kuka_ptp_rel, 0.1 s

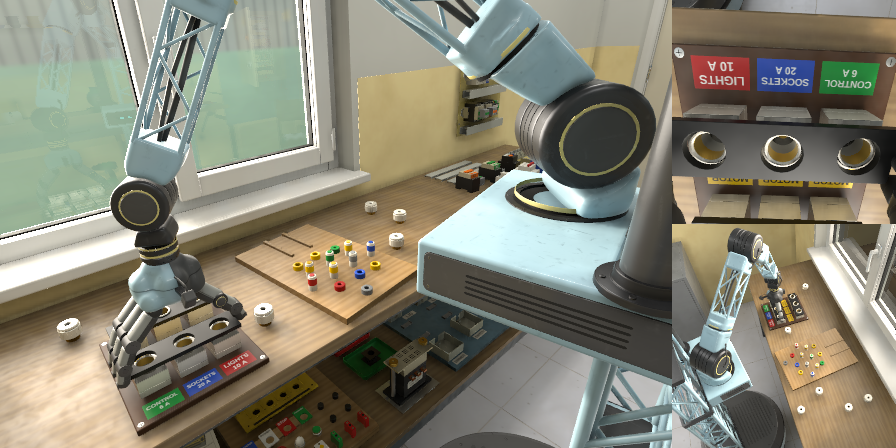R joints -33 45 8 109 -13 26 -29, 552 393 62, 1 0 -100, 20 98 0, 152, tips 0 -112 163, 30 108 167, 0 108 167, -30 107 167. Torso joints 553. Camera -50 644 544, 60 -69 -41, -77 -64 -5

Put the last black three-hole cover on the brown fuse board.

PTP_REL {A1 -0.13, A2 0.28, A3 -0.13, A4 0.01, A5 -0.07, A6 -0.32, A7 0.11}
